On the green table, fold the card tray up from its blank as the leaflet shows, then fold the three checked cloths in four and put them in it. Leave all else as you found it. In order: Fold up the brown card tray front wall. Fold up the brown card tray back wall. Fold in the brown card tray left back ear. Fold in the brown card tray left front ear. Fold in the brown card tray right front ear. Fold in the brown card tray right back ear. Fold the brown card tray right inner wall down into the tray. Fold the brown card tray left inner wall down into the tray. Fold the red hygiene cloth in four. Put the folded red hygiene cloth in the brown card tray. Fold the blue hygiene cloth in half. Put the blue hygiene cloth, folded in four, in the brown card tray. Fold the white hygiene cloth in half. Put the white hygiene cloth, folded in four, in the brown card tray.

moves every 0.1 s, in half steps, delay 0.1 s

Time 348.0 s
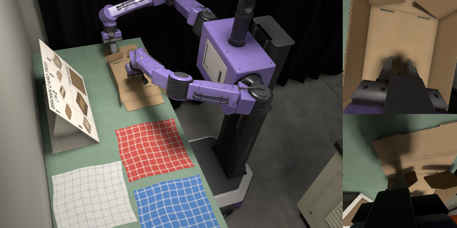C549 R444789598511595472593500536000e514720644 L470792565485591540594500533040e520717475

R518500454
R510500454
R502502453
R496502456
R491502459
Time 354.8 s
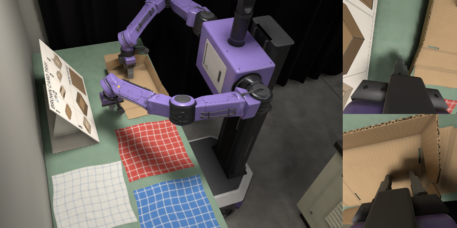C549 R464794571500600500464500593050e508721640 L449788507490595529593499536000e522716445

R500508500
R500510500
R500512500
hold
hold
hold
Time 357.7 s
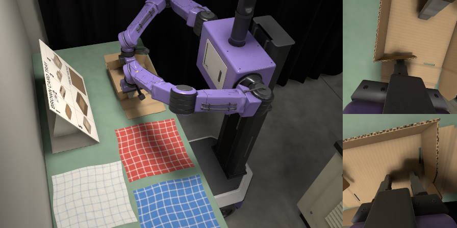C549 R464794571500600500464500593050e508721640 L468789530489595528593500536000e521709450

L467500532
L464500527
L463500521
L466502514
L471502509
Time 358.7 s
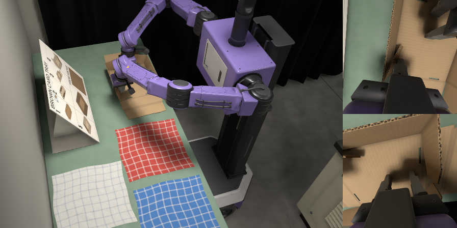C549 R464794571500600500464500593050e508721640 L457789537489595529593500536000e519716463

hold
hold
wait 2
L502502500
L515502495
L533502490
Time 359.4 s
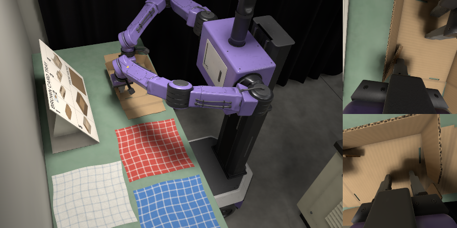C549 R464794571500600500464500593050e508721640 L457789537489595529593500536000e519716463

L545500480e506476452
L550500471e508478444
L544502462
L535502455
L525502447
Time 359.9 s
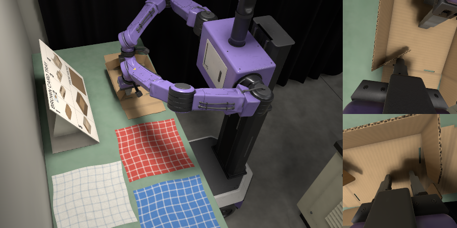C549 R464794571500600500464500593050e508721640 L466789533488595529593500537000e521711453

L519500444
L525492449
L537482459
L550474475e522472453
L559468490e522466464
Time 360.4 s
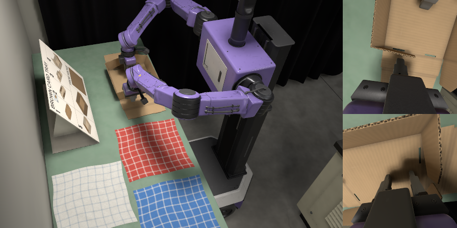C549 R464794571500600500464500593050e508721640 L473787522488595529593500536000e524706442

L568462504
L578456515
L590458525
L599464531e520446500
L608478538e516452509
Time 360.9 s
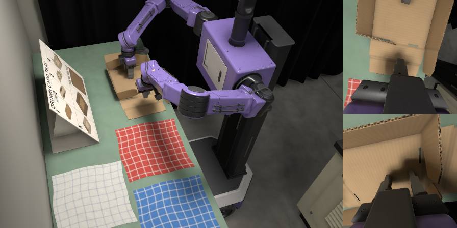C549 R464794571500600500464500593050e508721640 L488779522488595529593500537000e529696437

L613490541e512456520
L607502542e508460531
L592508537e504468536
L568522529
L546538520
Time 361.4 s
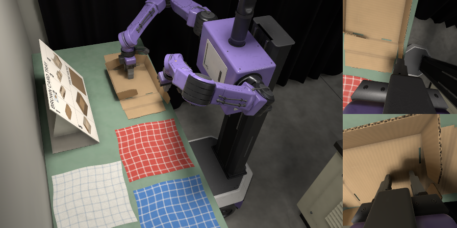C549 R464794571500600500464500593050e508721640 L511776531488595529593500537000e532686442

L529556513
L518564509e479520530
L509550505
hold
hold
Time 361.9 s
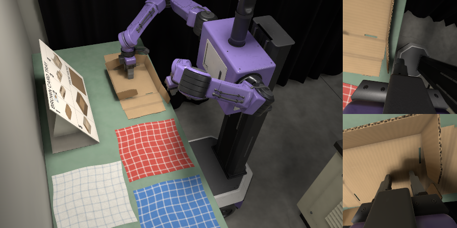C549 R464794571500600500464500593050e508721640 L519787534489595528593500536000e529688449

hold
hold
L477504494500502502500
L455506488
L443506478
L444504471
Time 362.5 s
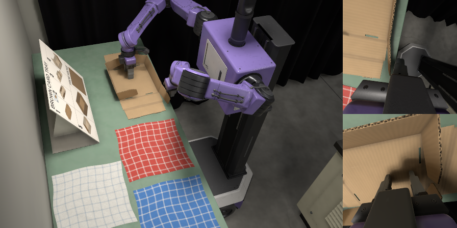C549 R464794571500600500464500593050e508721640 L516788533488595529593501536000e528689448

L450502472e500522465
L451504476
L451506484
L446504491
L444502504
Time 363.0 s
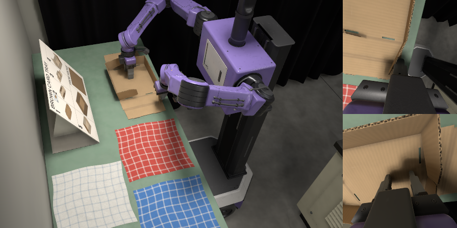C549 R464794571500600500464500593050e508721640 L505789528489595529594500535000e528693442

L442500514
L446500526
L449500535
L459502542e484524533
L468500546
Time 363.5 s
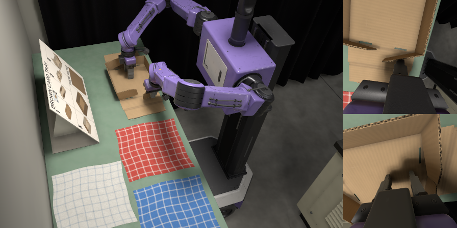C549 R464794571500600500464500593050e508721640 L494789531489595529594500535000e525698446

L480500546
L488500547
L494502548
L500502547
L507500541
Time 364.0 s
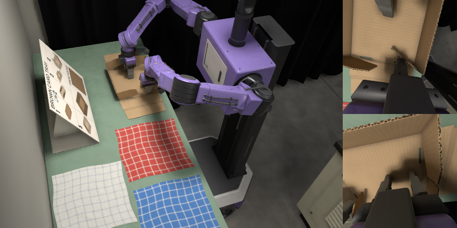C549 R464794571500600500464500593050e508721640 L489789541489595529593500536000e522701455

L511500537
L514500532
L513502526502500500500
L512502520e498506511
L509500515
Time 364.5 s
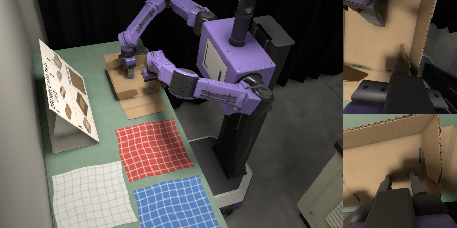C549 R464794571500600500464500593050e508721640 L492789549488595529593501536000e522700462

hold
hold
hold
hold
L498502500
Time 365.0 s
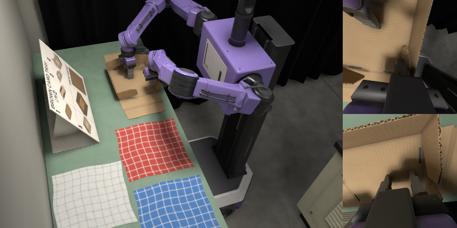C549 R464794571500600500464500593050e508721640 L493789551489595529593500536000e522701462

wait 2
L498502498
L487502486
L478502469
L476502454
L480502443
L490500441
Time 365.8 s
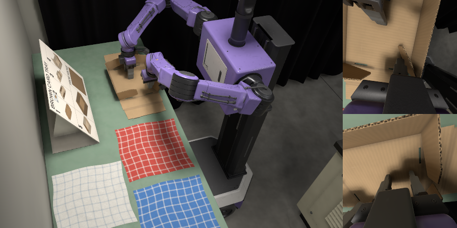C549 R464794571500600500464500593050e508721640 L490789546489595530593500536000e522701459

L500500441e509494450
L512500443e512492451
L521502446e515488449
L528502454e515486459
L528502465
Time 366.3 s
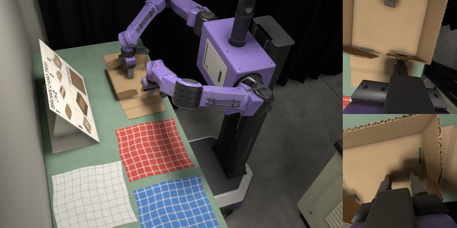C549 R464794571500600500464500593050e508721640 L492789533488595530593500536000e524699448

L521500480
hold
hold
L498502500
hold
L498502500500498500510
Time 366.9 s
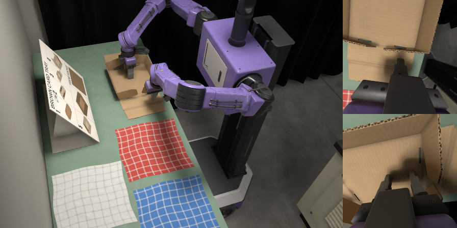C549 R464794571500600500464500593050e508721640 L496789529488595530593500536000e526697443

L497500496500492498506
L497500494499484496500
L496500491499480494505
L494500491499476494507
L494500491499476494500
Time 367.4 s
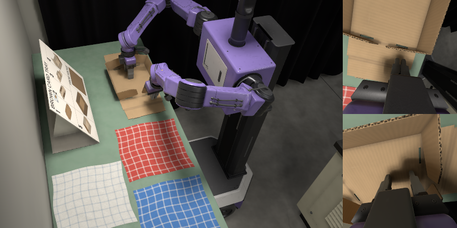C549 R464794571500600500464500593050e508721640 L495789528488595528590498544008e527696444

L494500491497474494504
L496502489497472492500e503488506
L494500487497470492505
L493500485499468492500
L493500485499466492504
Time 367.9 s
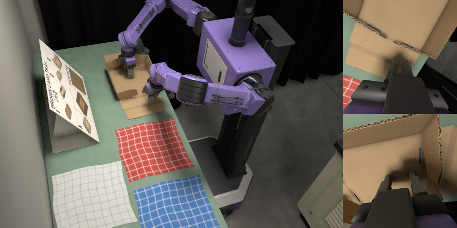C549 R464794571500600500464500593050e508721640 L495788526487596524578495562017e527693446

L493502485499464492500
L493502485498462490505
L491502483498460490500
L491500483498458490506e504486511
L491500481496458491500e504488511
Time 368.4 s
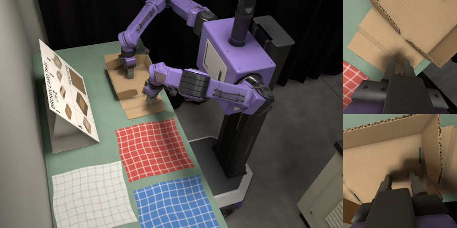C549 R464794571500600500464500593050e508721640 L493788522487597519557491581032e529688448

L491500481496458491507
L489502482496456489500
L489502482498456488506
L486502480498456490500
L486502478498458490507
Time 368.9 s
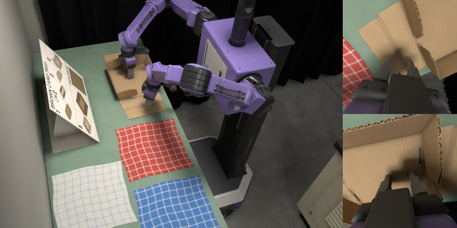C549 R464794571500600500464500593050e508721640 L492789518490599513527490596045e529686451

L486504478498460490500e501496506
L486504478496460491505e499500504
L487504482496462491500e499500506
L487504484499464492505
L489504486499466492500
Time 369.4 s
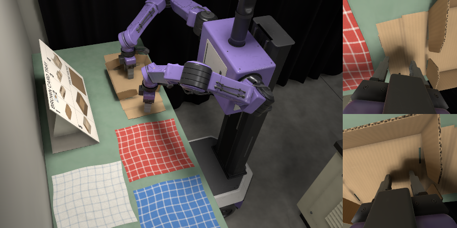C549 R464794571500600500464500593050e508721640 L489789514493599509496491599062e530684453

L490504488499468492504
L492504491497470492500
L495506493497472492504
L497506494499474494500
L497508496499476494500
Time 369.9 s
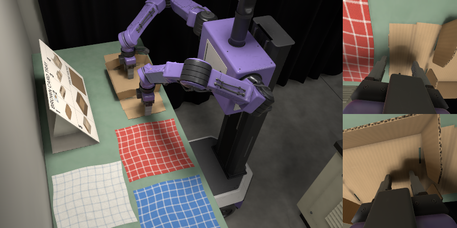C549 R464794571500600500464500593050e508721640 L488790511497600506473493596070e530684455

L498514500499484496500
L498520502
R500514500 L498520502
L498514500
L496510501
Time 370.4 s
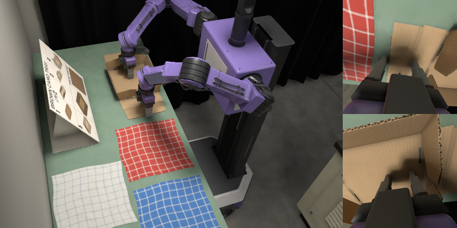C549 R464794571500600500464500593050e508721640 L488793511498600506464494593070e529685458

R500516500 L496508501
L498508500
L498508500e497506494
hold
hold
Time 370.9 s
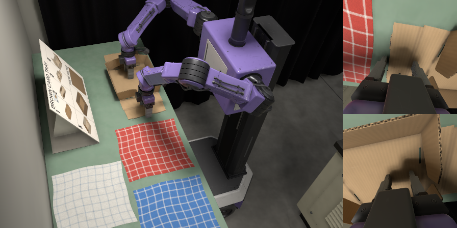C549 R464794571499600500464500593050e508721640 L488794511498600505464494593070e528685458

hold
L496506503
L497504507
L495504509
L494504513
L492504514
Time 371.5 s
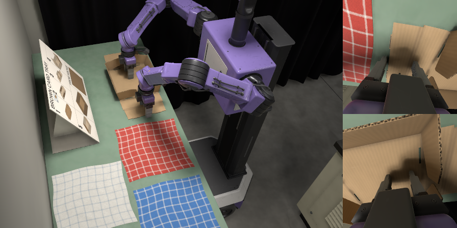C549 R464794571499600500464500593050e508721640 L487794512498600505464495593070e528686458

L492504514
hold
hold
L495502507
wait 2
L495498507
L495494507
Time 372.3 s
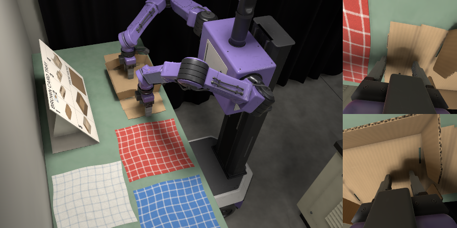C549 R464794571499600500464500593050e508721640 L487794513498600504464495593071e528686459

L493490507
L494484509
L494482509
L494478511
L492478512
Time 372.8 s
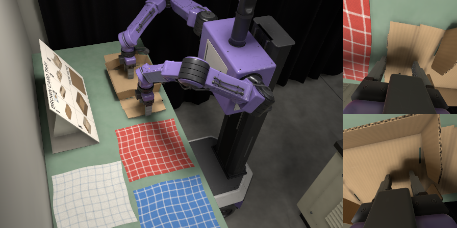C549 R464794571499600500464500593050e508721640 L487792513499600505464495593071e528685459

L492478514
L492478514
L493478516
L493478516
L491480516
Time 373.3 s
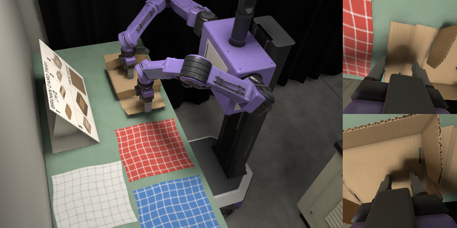C549 R464794571499600500464500593050e508721640 L487787514499600504464495593071e530683459

L491480516
L491482516e501498496
L492488514
hold
L495500507
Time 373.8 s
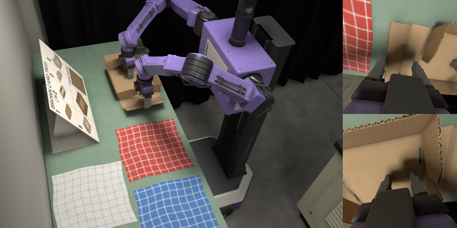C549 R464794571499600500464500593050e508721640 L486782516499600505464495593071e530682459

hold
hold
L494496509
L492490512
L494488509
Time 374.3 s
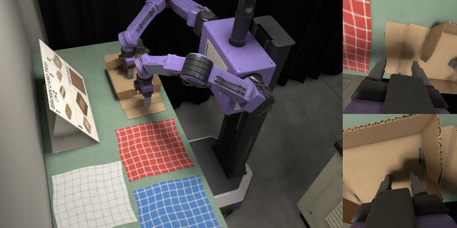C549 R464794571500600500464500593050e508721640 L486782517498600505464494593070e530682459

L495488507
L498490500
L501490492500500500495
L503494483502500500500
R500510500500498498500 L504498477504500501492
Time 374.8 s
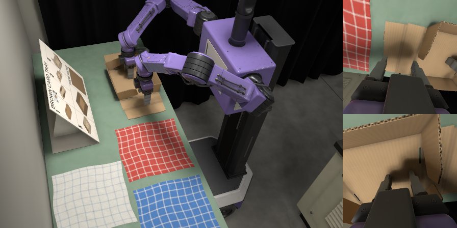C549 R464794571500600500464500593050e508721640 L486779517498600506464494593065e531681459

R500480500500486498500 L506500475507500503500
R500448500500472500504 L507502472509500503485
R500430500500462500500 L513502469511500502500
R504436501500458500505 L516502465513500504482e515498445
R511454502500456500500 L517506458513500506500e517500438
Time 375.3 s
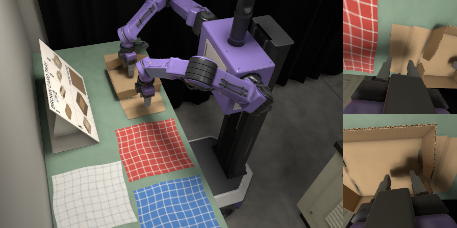C549 R464786571500600500449500586059e509720640 L487779511496599512464488593030e534678452

R513466502500456500504 L515512457515500505482
R519474505500458500500 L515518459517500505500
R525478506502458500504 L516522465517500507500
R532482507502458500500 L513524471517500507500
R534484508502458500505 L509524480517500507492
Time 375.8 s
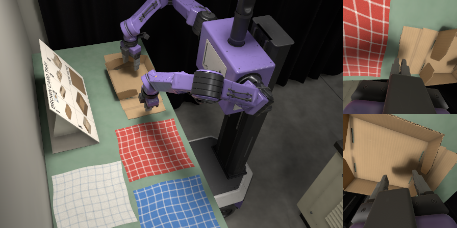C549 R468779572500600500424500565067e512719642 L491782503491597524465475590008e538679438

R534488508500458498500 L504528487517498505500
R532492509500458498504 L503530491515500505500
R528494509500458500500 L503530493513500504500
R526498510500458500505 L503528495511500504500
R524500508500458500500 L502528498511500504500
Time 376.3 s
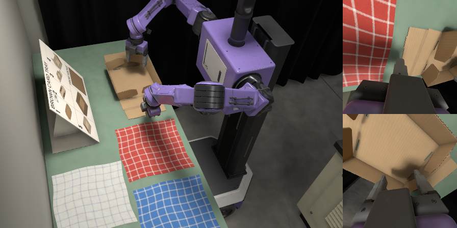C549 R475777574500600500407500538081e517719645 L492788500487593535466463587000e539684430

R524502508502458500504 L502526500509500505500e497524482
R524502508502456500500 L500516500507500503500e498518488
R522502508500458500505 L500508500e499510494
R519504507500458498500
R517504507500458498504
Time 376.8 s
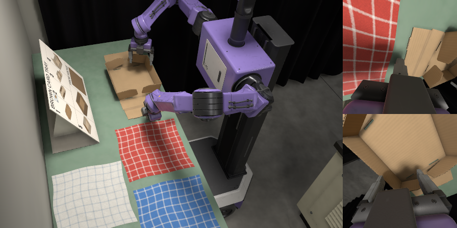C549 R480777575500600500400500506090e522721648 L492792500485591540467458585000e539688427

R513506506500458500500
R511512504500458500500
R507530503500458500500 L500500500
R504552501502460500500
R502574502500470500500
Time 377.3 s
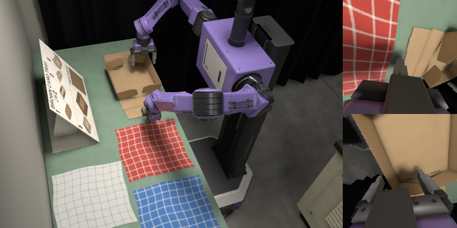C549 R482780576500600500403500474094e524722649 L492792500485591539467458585000e539688427

R502586500500482500500
R502568500
R500540500
R500518500
R500510500
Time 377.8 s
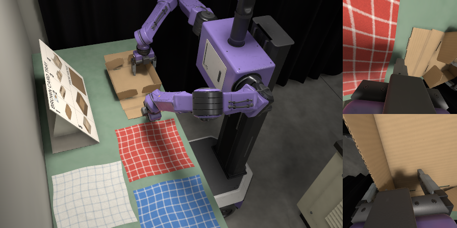C549 R482794577501600500407501463094e522723648 L492792500485591539467458585000e539688427

R500512500
R500514500
hold
R500514502
hold
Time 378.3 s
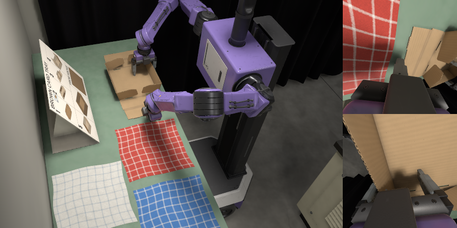C549 R482794576498600500407498464094e523723648 L492792500485591539467458585000e538688427

hold
R502504502503500495496 L498502502502500500500
R507494503503500495466 L500502502
R515490505 L503502504504500501500
R523488506501502496469 L507500503
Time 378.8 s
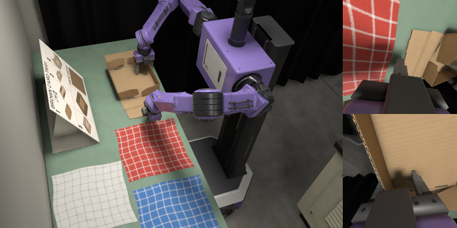C549 R483794577499600500407499463060e523723648 L492792500485590540467457584000e539688427

R523488506 L511500504505500503500
R521492504500500498480 L511502504505500503500
R517496503 L511504504507500503500
R513498502500500500488 L509504505507500503500
L509502505
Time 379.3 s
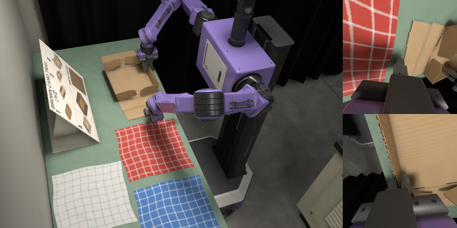C549 R487792578500600500407500464007e527723650 L494793501483588544468453582000e539688427

L509502505504500501500
L507502503504500501500
L507502503
hold
hold
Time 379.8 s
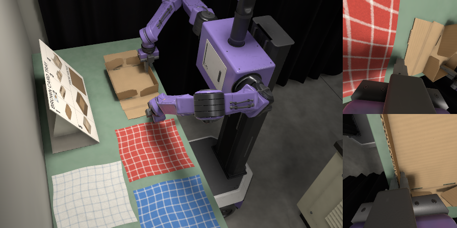C549 R488792578500600500407500464006e528723650 L496793502482587546469450581000e540688426

hold
L500500500
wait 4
R502500500 L502498500
hold
hold
hold
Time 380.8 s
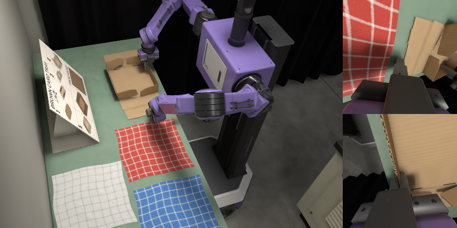C549 R488792578500600500407500464006e528723650 L496793502482587546469450581000e540688426

R500492500
R500484500
R498474498
R498468498
R500466500
R500466500
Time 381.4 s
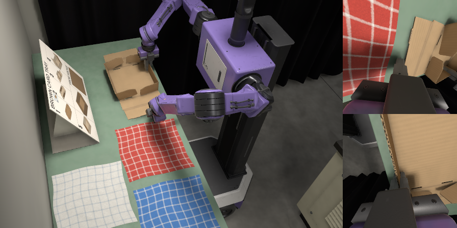C549 R488788578500600500407500464006e528723650 L496793502482587546469450581000e540688426

R500470500
R498474498
R498484498
hold
hold
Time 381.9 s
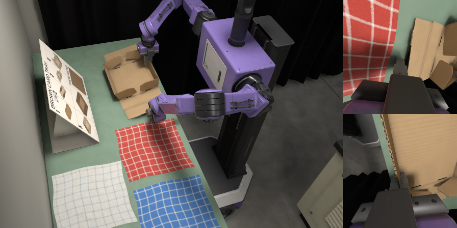C549 R487782578500600500407500464006e529723650 L496793502482587546469450581000e540688426

hold
R500492500 L495500505500500502500
R500486500 L488500510
R500480500 L486498513
R500480500 L490498514
R500484500 L494498513
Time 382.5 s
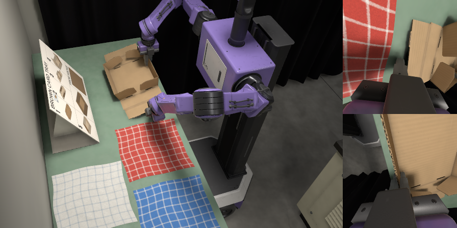C549 R487780578500600500407500464006e529723650 L494793503482587547469450581000e539688427

R502492500 L496498513
R502506500 L495496509
R502520500 L497492507
R500530500 L499492504
R500536500 L499490504
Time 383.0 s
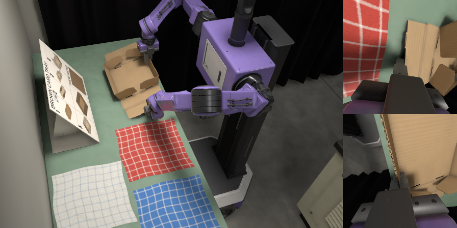C549 R487780578500600500407500464006e529723650 L493792506482587546469450581000e538687429

R502540500 L499490506502500500500
R502542500 L499488506
R502540498 L499488506
R502536498 L499488506
R502530500 L499490506
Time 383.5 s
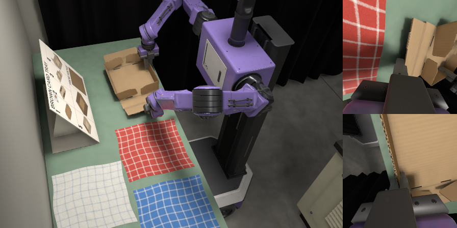C549 R488788578500600500407500464006e529723650 L493790506482586547469450580000e538687429

R500522500 L499490506
L499492506
R500506500
R500504500502500500500
hold
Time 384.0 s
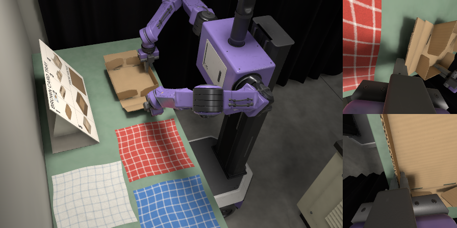C549 R488792578500600500407500464006e528724650 L493788508482586547469450581000e539686429

hold
L498490502e503500493
L497478505e507494495
L496468511e509490496
L493464516e508488501
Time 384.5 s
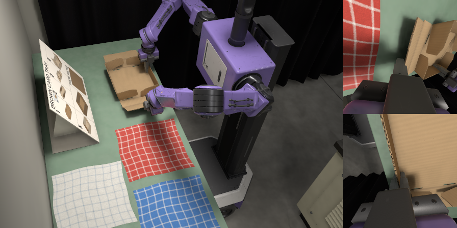C549 R488792578500600500407500464006e528723650 L492787508482586547469450580000e539686429

L491462520e505488503
L490464522e503490506
L490466524e500490510
L490470526e498492513
L491470528e497490515
